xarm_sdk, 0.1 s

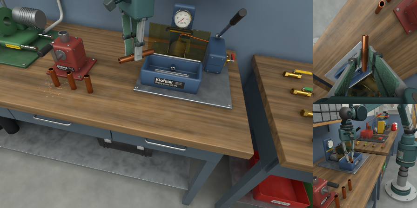R 996 358 163, 0 0 -100, 100 2 0, 25. Camera 471 652 528, 54 -43 -72, -55 -83 7
arm.set_servo_cartesian([996.3, 357.9, 162.7, 179.8, -0.2, 91.2])
arm.set_gripper_position(132)

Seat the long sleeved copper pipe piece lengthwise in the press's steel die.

arm.set_servo_cartesian([988.4, 334.9, 167.1, 180.0, 0.0, 81.9])
arm.set_gripper_position(0)
